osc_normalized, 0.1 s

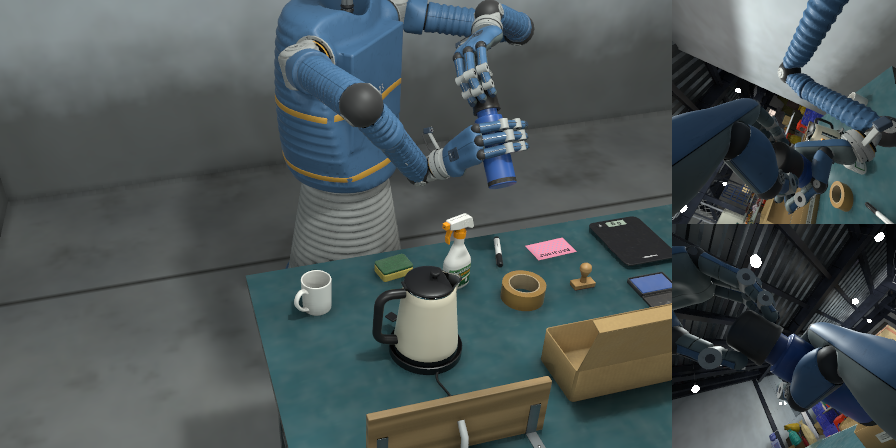R 685 -216 363, 80 57 17, 33 -66 67, 0, tips 27 63 194, 37 95 197, 8 81 195, -21 86 191. L 567 -205 430, 51 -47 -72, 18 88 -45, 63, tips 27 -30 198, 37 -117 200, 7 -119 200, -22 -111 194. Camera 1196 -2028 1288, -43 71 -56, 86 51 -2

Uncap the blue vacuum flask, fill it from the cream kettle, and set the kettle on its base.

[0.000, 0.000, 0.000, 0.000, 0.000, 0.000, 1.00, 0.000, 0.000, 0.000, 0.000, 0.000, 0.000, 0.000, 0.000, 0.000, 0.000, 0.000, 0.000, -0.002, -0.009, 0.000, -0.015, 0.008, 0.016, 0.38, 0.000, 0.000, 0.000, 0.000, 0.000, 0.000, 0.000, 0.000, 0.000, 0.000, 0.000, 0.000]
